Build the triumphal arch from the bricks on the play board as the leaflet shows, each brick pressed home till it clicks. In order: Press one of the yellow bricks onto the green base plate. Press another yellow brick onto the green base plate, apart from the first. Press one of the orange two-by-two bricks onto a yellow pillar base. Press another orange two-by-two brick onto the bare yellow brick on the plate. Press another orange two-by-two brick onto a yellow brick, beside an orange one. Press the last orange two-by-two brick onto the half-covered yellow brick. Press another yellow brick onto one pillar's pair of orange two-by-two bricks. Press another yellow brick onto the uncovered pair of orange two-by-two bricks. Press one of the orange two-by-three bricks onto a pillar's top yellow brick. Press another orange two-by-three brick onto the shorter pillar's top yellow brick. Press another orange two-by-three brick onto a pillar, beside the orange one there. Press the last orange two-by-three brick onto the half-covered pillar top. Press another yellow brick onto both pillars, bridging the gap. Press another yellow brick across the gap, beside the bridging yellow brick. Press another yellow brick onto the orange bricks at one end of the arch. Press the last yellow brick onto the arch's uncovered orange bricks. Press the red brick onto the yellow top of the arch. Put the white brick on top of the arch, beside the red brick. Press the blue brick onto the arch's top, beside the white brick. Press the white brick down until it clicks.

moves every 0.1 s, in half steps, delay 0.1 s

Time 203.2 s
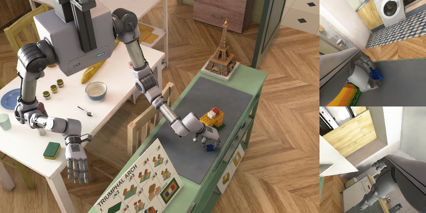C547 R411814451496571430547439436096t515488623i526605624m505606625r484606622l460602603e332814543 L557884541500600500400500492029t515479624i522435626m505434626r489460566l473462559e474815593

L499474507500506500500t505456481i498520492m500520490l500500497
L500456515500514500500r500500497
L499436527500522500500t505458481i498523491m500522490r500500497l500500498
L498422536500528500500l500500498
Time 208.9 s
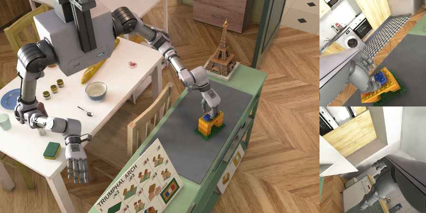C547 R411814451496571430547439436096t515488623i526605624m505606625r484606622l460602603e332814542 L556851571498600499432500574043t515484624i523425625m505425625r489459560l473461554e492795656

L554442468t500509500i501489500m500489500r500500504l500501504
L556450464t500510500i501489500m500489500l500501504
L554460468502500499500t500511500i501488500m500489500r500500502
L540478476i501493500
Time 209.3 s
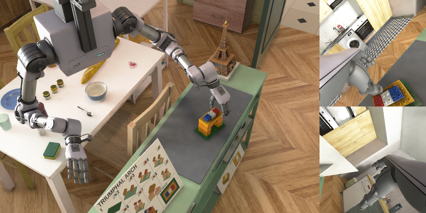C547 R411814451496571430547439436096t515488623i526605624m505606625r484606622l460602603e332814543 L567840565499600499433500574068t515495624i524411626m505412625r489460565l473462559e501793649

L528492483
L512502493
hold
hold
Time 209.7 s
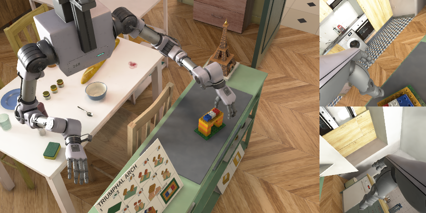C547 R411814451496571430547439436096t515488623i526605624m505606625r484606622l460602603e332814543 L572838562500600500433500574080t515501624i525406626m505406625r489460566l473462559e503795642

L500500500
Lt500498500i500501500m500502500
L497502503t500495500i500504500m500505500
L492502508m500505500
L490504513t500495500i500504500m500505500
L489504516t500495500i500504500m500505500
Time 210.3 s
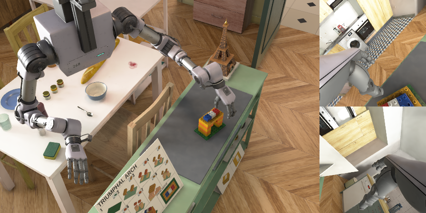C547 R411814451496571430547439436096t515488623i526605624m505606625r484606622l460602603e332814543 L572838562500600500432500574072t515497624i524409626m505410625r489460566l473462559e503795643

L489506516t500495500i500504500m500505500
L488506516t500496500i500504500m500505500
L487506519t500496500i500504500m500505500
L487508519t500496500i500504500m500505500
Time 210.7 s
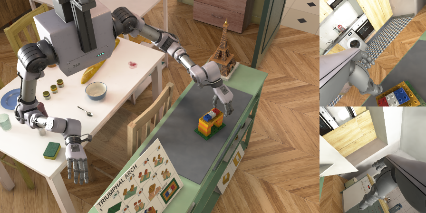C547 R411814451496571430547439436096t515488623i526605624m505606625r484606622l460602603e332814543 L569839566500600500432500574062t515492624i524414626m505416625r489460566l473462559e503792648

L487510519t500496500i500504500m500505500
L488510516t500496500i500505500m500505500
L488510516t500496500i500505500m500505500
L488510516t500496500i500505500m500505500
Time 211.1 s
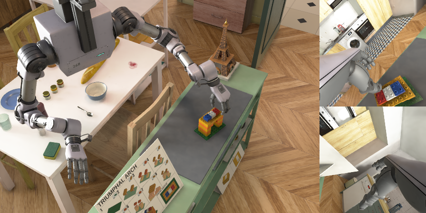C547 R411814451496571430547439436096t515488623i526605624m505606625r484606622l460602603e332814543 L566841570500600500432500574052t515487624i524419626m505422625r489460566l473462559e502789654

L488512516t500496500i500505500m500505500
L489512516t500496500i499505500m500505500
L491514515t500496500i499506500m500505500
L490514513t500496500i499506500m500505500
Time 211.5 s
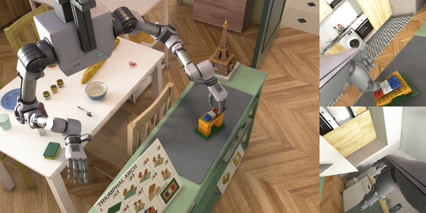C547 R411814451496571430547439436096t515488623i526605624m505606625r484606622l460602603e332814543 L564843573500600500432500574041t515483624i523425626m505428625r489460566l473462559e501786658

L490514511t500496500i499506500m500505500
L491514510t500495500i499506500m500505500
L495516509t500495500i499506500m500505500
L495516509t500495500i499506500m500505500
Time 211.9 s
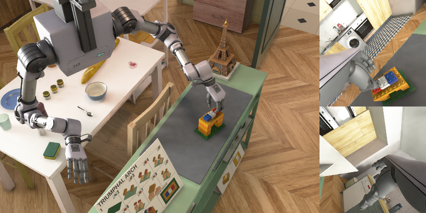C547 R411814451496571430547439436096t515488623i526605624m505606625r484606622l460602603e332814543 L562846576500600500433500574029t515478624i522433626m505435625r489460566l473462559e500785660

L496516506t500495500i499506500m500505500
L496516506t500495500i499506500m500505500
L497514503t500495500i499507500m500505500
L498512501t500495500i499507500m500505500
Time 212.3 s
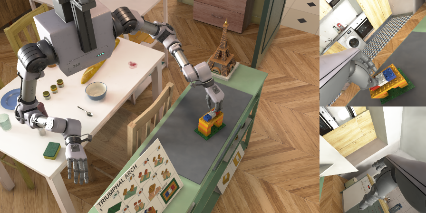C547 R411814451496571430547439436096t515488623i526605624m505606625r484606622l460602603e332814543 L561850577500600500433500574017t515472625i522440626m505441625r489460566l473462559e498787661

L498512501499500498500t500495500i499507499m500505500
L498512501t500495500m500505500
L499510503t500495500m500504500
L500508500t500494500i500501500
